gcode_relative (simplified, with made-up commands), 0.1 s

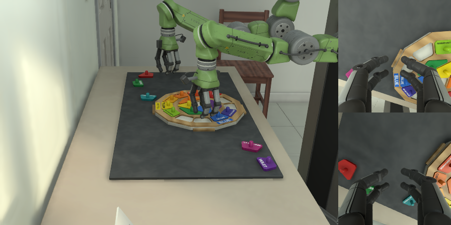R 521 -398 88, 0 0 -100, -17 98 0, 27, tips 18 -22 147, 18 22 147, -18 21 146, -18 -21 146. L 605 38 88, 0 0 -100, 0 -100 0, 27, tips 18 21 146, 18 -21 147, -18 -21 146, -18 21 146. Base. Camera 1261 1057 632, -42 -81 -42, -89 45 2

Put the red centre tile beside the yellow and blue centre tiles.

T1 G91 G1 X3.4 Y-14.0 Z-1.5 A0.1 B0.0 C2.5 S26.8
T2 G91 G1 X0.0 Y0.0 Z0.0 A0.0 B0.0 C0.0 S26.1
